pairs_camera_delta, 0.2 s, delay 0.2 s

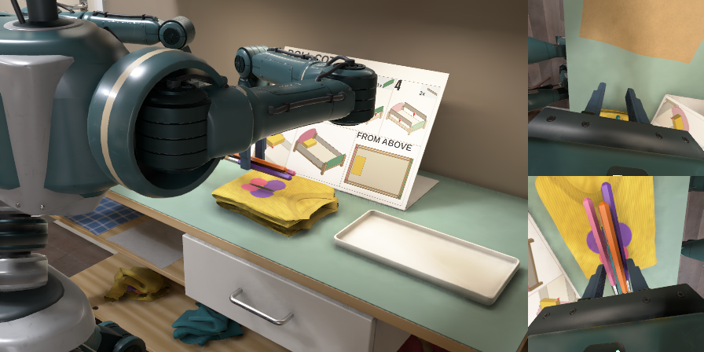R -24 -33 1220, -2 91 41, -61 31 -73, 38. L -183 -107 1289, -1 91 42, 65 -31 70, 36. Base. Camera 568, 1 -91 -41

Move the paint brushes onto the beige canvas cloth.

R: position x=+0 y=-1 z=+0 grip=-8 | L: position x=+0 y=+0 z=+0 rotation rx=+0.0 ry=+0.0 rz=-0.1 | base forward=-1 left=+19 turn_left=+0.0
